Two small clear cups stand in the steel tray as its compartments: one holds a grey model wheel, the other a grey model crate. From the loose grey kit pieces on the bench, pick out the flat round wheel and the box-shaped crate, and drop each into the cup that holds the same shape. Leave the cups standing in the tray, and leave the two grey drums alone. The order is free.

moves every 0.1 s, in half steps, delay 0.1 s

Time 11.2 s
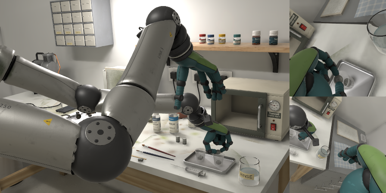C515 R529557438499600500581501558096t515488623i521606624m504606625r487607622l472604602e481546353 L557624499500600500406500467005t518468607i518440608m506456565r490458558l478459552e449567496

Lt500501500i500499500r500501500
L501498501t500502500r500501500
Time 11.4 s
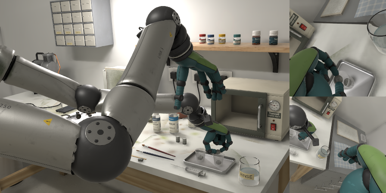C515 R529557438499600500581501558096t515488623i521606624m504606625r487607622l472604602e481546353 L557624499500600500406500467006t518468607i518439608m506456565r490458558l478459552e449567496

Lt500503500i500498500
Lt500504500i500495500m500500502r500500502l500500501
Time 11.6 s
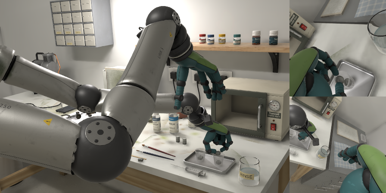C515 R529557438499600500581501558096t515488623i521606624m504606625r487607622l472604602e481546353 L557624499500600500406500467008t518470607i518439608m506456565r491459558l478459552e449567496

Lt500506500i499492500m500501505r500501504l500500503
Lt499504500m500500506l500501503
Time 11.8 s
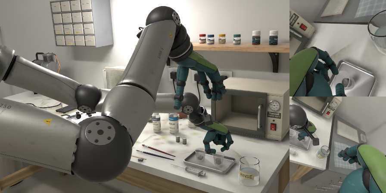C515 R529557438499600500581501558096t515488623i521606624m504606625r487607622l472604602e481546353 L557624499500600500406500467013t518473607i518434608m506456567r491459560l478460554e449567496

Lm500500506r500502503
Lm500500504r500500502l500500502
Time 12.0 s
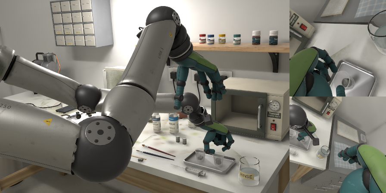C515 R529557438499600500581501558096t515488623i521606624m504606625r487607622l472604602e481546353 L557624499500600500406500467017t517475607i518431608m506456571r491460562l478460555e449567496

Lm500500503r500500502l500500502
Lr500500502
